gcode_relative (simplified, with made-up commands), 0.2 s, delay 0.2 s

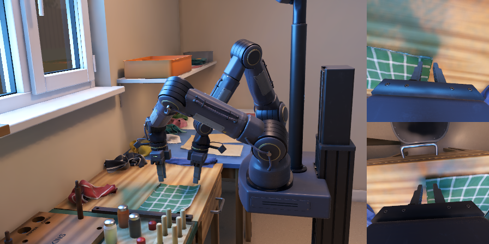R 345 35 801, 14 0 -99, -1 100 0, 27. L 489 38 801, -7 0 -100, 4 -100 0, 27. Base. Camera 41 1355 1353, 25 -94 -23, -97 -25 -4

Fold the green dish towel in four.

T1 G91 G1 X0.2 Y2.3 Z-8.6 A-0.2 B0.5 C-0.5 S26.7
T2 G91 G1 X-2.3 Y0.1 Z-8.5
